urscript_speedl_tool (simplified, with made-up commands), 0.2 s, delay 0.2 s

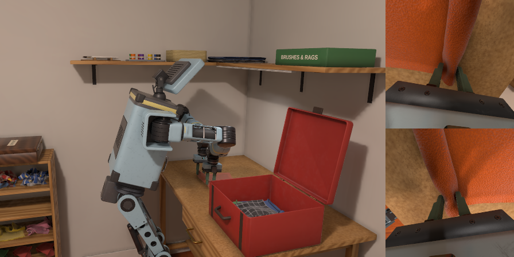R 117 738 1912, -9 99 -4, 96 10 26, 29. L 63 738 2083, -9 100 -3, -96 -9 -27, 31. Base. Camera 767, 0 21 98, 100 -2 0

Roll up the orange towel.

right: speedl(in_tool([-0.003, -0.010, 0.009, -0.43, 0.00, 0.00]), a=5)
right: rq_move(188)
left: speedl(in_tool([-0.001, 0.013, 0.009, 0.40, 0.00, 0.01]), a=5)
left: rq_move(183)
set_base([0.000, 0.000, 0.00])
